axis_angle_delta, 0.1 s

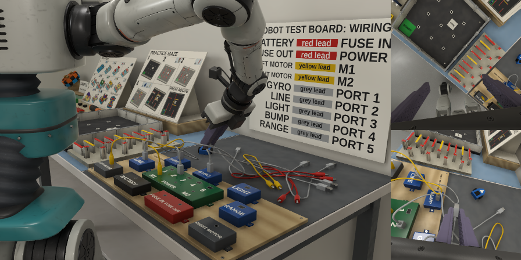R 242 -440 87, 58 36 -73, 63 -76 13, 13. L 439 -43 331, 0 0 -100, 0 -100 0, 128. Base. Camera -709 -447 364, 97 4 -25, 4 -100 0

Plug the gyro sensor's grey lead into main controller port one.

right position: -0.4 0.8 2.6; rotation: -0.47 -0.17 0.87 20.8; gripper: 0.0
left position: 0.0 0.0 0.0
base: 0.0 0.0 0.0
